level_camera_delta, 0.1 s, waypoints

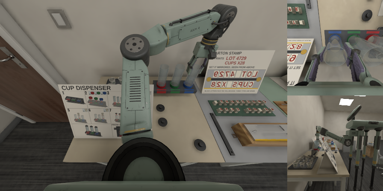R 296 333 469, 0 100 0, -100 0 1, 53. Base. Head 0 50. Camera 555, 0 77 64, 100 0 0

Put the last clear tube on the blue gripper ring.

R500500500500499500511 B500501500 E502499
